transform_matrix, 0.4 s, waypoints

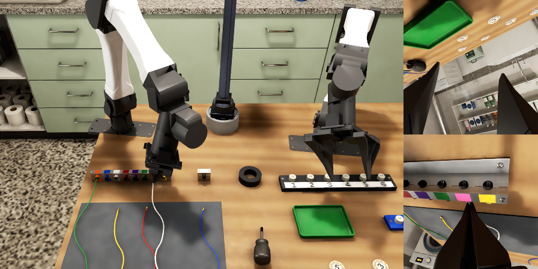R 283 -143 30, 37 -21 -90, -15 95 -28, 1. L 288 299 110, 80 1 -60, 36 79 50, 75. Camera 861 50 654, -77 -10 -63, -13 99 0
right matrix: -0.915 -0.153 0.373 0.283 -0.244 0.947 -0.209 -0.143 -0.322 -0.283 -0.904 0.030; gripper: 0.001
left matrix: -0.475 0.362 0.802 0.288 0.619 0.785 0.013 0.299 -0.625 0.503 -0.597 0.110; gripper: 0.075

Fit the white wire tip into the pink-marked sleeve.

right matrix: -0.903 -0.148 0.404 0.280 -0.336 0.829 -0.447 -0.141 -0.269 -0.539 -0.798 0.029; gripper: 0.000
left matrix: -0.476 0.361 0.802 0.288 0.619 0.785 0.013 0.299 -0.625 0.503 -0.597 0.110
